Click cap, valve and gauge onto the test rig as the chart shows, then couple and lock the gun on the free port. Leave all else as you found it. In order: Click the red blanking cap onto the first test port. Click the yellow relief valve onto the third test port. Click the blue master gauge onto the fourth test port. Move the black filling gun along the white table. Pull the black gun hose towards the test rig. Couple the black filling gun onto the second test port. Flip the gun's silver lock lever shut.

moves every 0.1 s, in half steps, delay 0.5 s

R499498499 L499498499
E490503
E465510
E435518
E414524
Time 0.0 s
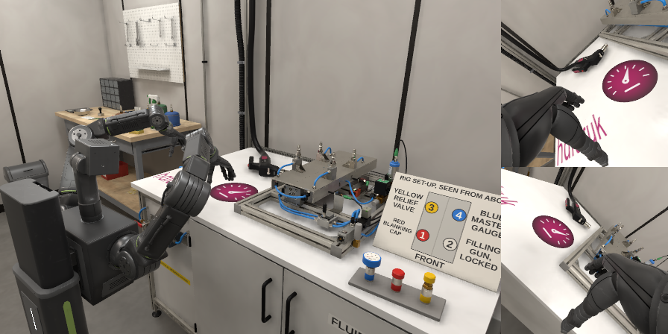C519 R468613539500600500561500579080t513490603i518589604m503590605r489590602l476588586e458584446 L418609615500600500439500421080t513510603i518411604m503410605r489410602l476412586e333584576

E415523
E438517
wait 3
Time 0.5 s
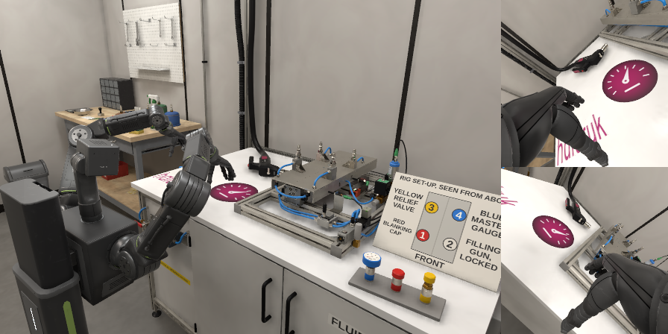C519 R468613539500600500561500579080t513490603i518589604m503590605r489590602l476588586e458584446 L418609615500600500439500421080t513510603i518411604m503410605r489410602l476412586e334584576

hold
hold
hold
hold
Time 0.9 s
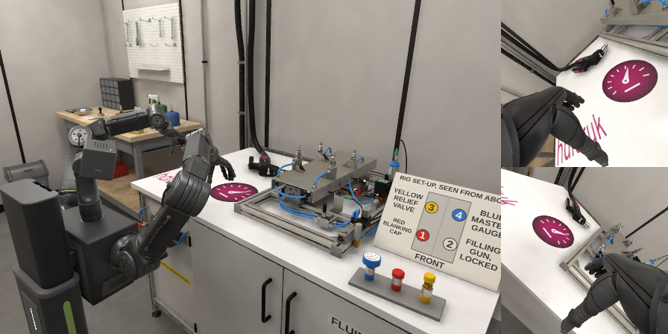C519 R468613539500600500561500579080t513490603i518589604m503590605r489590602l476588586e458584446 L418608615500600500439500421080t513510603i518411604m503410605r489410602l476412586e334584576

R498496499 L498496499
R498490499e499490502 L498490499e500492500
R498480499e502480501 L498480499e500482500
R498470499e502470501 L496470499e499470502
R497460497e502460501 L497460497e499460502
R497452497e500452500 L499452497e502452501
R498442499e499446502 L499442497e504448499
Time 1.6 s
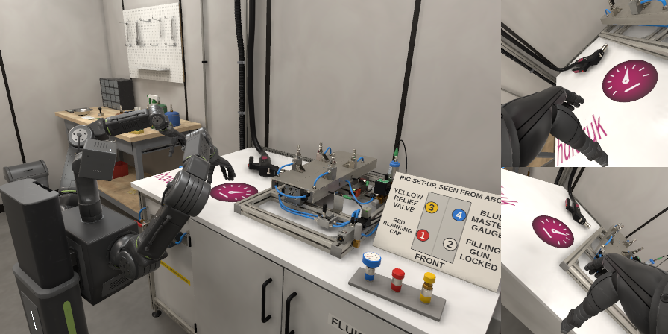C519 R468613539500600500561500579080t513490603i518589604m503590605r489590602l476588586e458584446 L418608615500600500439500421080t513510603i518411604m503410605r489410602l476412586e334584576

R498434499e499444504 L498434499e506446500
R498434499e499444504 L498434499e504446499
R498440499e499444502 L498440499e504446501
R498442499e499444502 L498442499e502446501
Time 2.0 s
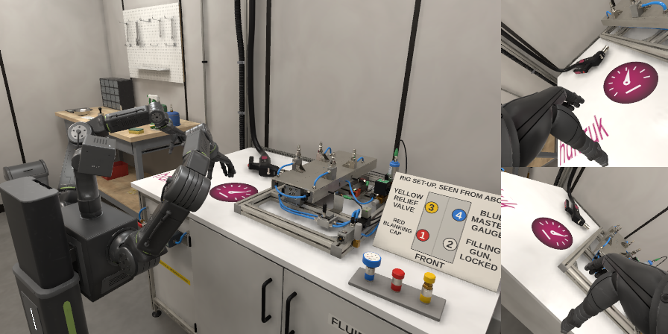C519 R468608539500600500561500579080t513490603i518589604m503590605r489590602l476588586e458578446 L418603615500600500439500421080t513510603i518411604m503410605r489410602l476412586e333578576

R499442497e499444502 L498442499e502446501
R499444497e502446501 L498444499e502446501
R499444497e502446501 L497446497e500446500
R498444499e501446503 L497444497e502446501
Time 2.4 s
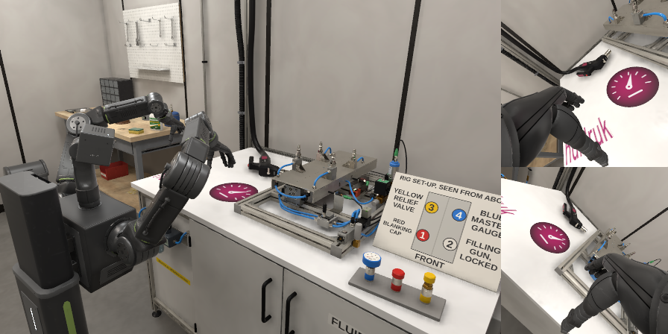C519 R468598539500600500561500579080t513490603i518589604m503590605r489590602l476588586e458569446 L418593615500600500439500421080t513510603i518411604m503410605r489410602l476412586e334569576

R498444499e499446502 L498444499e502446501
R496446499e499446502 L498446499e502446501
R498448499e502446501 L498448499e501448503
R498446499e501446503 L499446497e501446503
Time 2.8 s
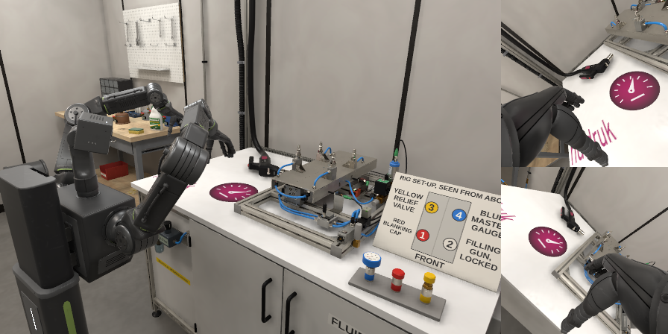C519 R468588539500600500561500579080t513490603i518589604m503590605r489590602l476588586e457560446 L418584615500600500439500421080t513510603i518411604m503410605r489410602l476412586e334560576

R498444499e501446503 L499444497e501446503
R498442499e499444502 L498442499e502446501
R497444497e499444502 L496444499e502446501
R497446497e500446500 L496446499e500446500
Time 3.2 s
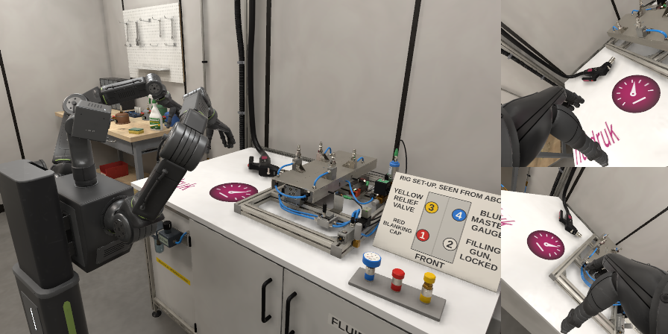C519 R468579539500600500561500579080t513490603i518589604m503590605r489590602l476588586e457551446 L418575615500600500439500421080t513510603i518411604m503410605r489410602l476412586e334551575

R497444497e502446501 L496444499e502446501
R498446499e501446503 L499446497e502446501
R498444499e501446503 L499444497e502446501
R498444499e501446503 L499444497e502446501
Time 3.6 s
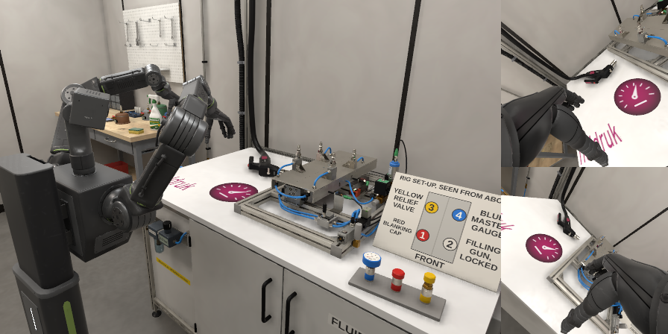C519 R468570539500600500561500579080t513490603i518589604m503590605r489590602l476588586e457542446 L418566615500600500439500421080t513510603i518411604m503410605r489410602l476412586e334542576

R498444499e499444502 L498444499e502446501
R499444497e499444502 L496444499e502446501
R499446497e499446502 L496446499e501446503
R496446499e501446503 L496446499e502446501
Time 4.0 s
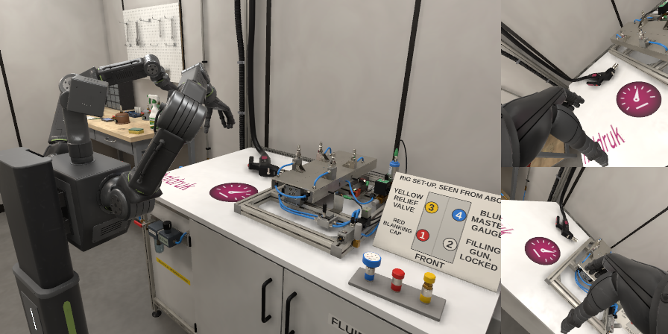C519 R468561539500600500561500579080t513490603i518589604m503590605r489590602l476588586e457533446 L418557615500600500439500421080t513510603i518411604m503410605r489410602l476412586e334533576

R496446499e501446503 L498446499e502446501
R498444499e501446503 L498446499e502446501
R499444497e501446503 L499444497e502446501
R499444497e501446503 L499444497e501446503
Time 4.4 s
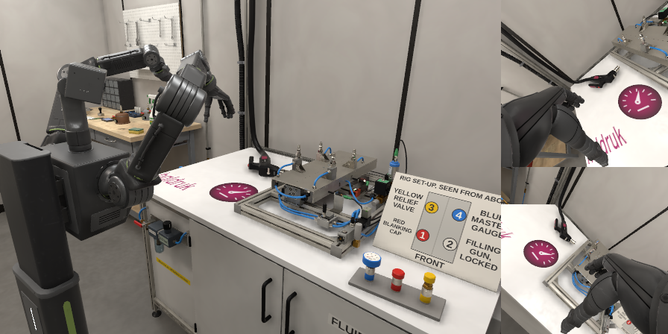C519 R468552539500600500561500579080t513490603i518589604m503590605r489590602l476588586e457524446 L418548615500600500439500421080t513510603i518411604m503410605r489410602l476412586e334523575

R496448499e502446501 L499448497e501446503
R496454499e502446501 L496456499e499448504
R498464499e502456501 L496464499e497456503
R498474499e502470501 L496474499e499470502
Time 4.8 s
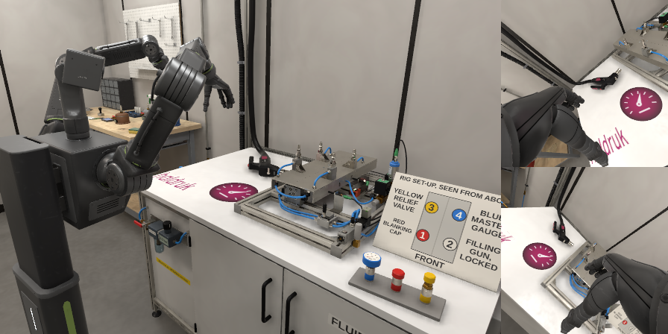C519 R468543539500600500561500579080t513490603i518589604m503590605r489590602l476588586e457515446 L418539615500600500439500421080t513510603i518411604m503410605r489410602l476412586e334514575

Re502484501 L498484499e502484501
hold
hold
hold
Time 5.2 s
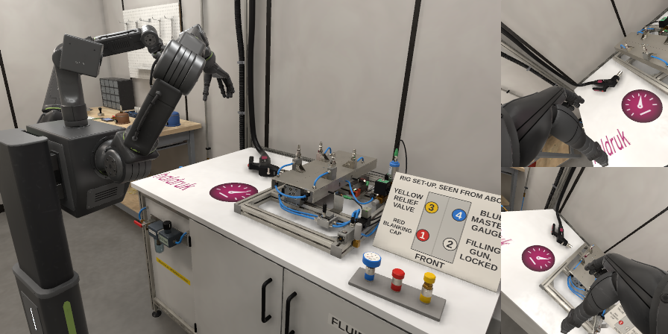C519 R468535539500600500561500579080t513490603i518589604m503590605r489590602l476588586e458506446 L418531615500600500439500421080t513510603i518411604m503410605r489410602l476412586e333506576

hold
hold
R497498497503504503500
R494498498509510512500
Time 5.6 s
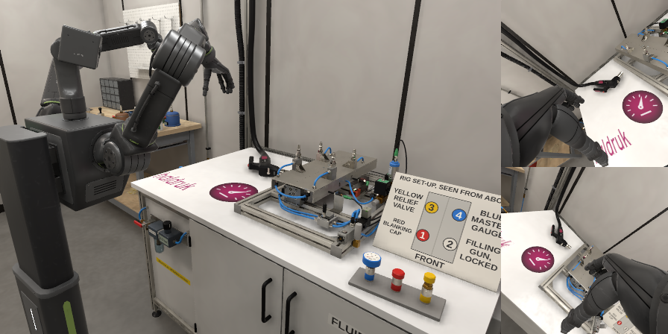C519 R468533539500600500561500579080t513490603i518589604m503590605r489590602l476588586e458504446 L418529615500600500439500421080t513510603i518411604m503410605r489410602l476412586e333504576

R492496497517518523500e497502486
R489494496525528537500e493504478
R486488497533538550500e489504471
R486482497540550566500e492508463 L497498497
R488474498545560580500e491512456
R494464498552570596500e491518450
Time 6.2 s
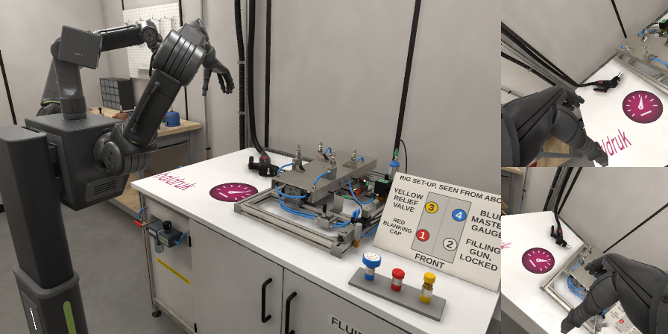C519 R468533539494600504565501576080t513490603i518589604m503590605r489590602l476588586e458505445 L418528615500600500439500421080t513510603i518411604m503410605r489410602l476412586e333504576

R502452494557578612500e488522445
R514440490561584629500e489528438
R530430483563588647500e490534435
R548422473564590664500e490540435
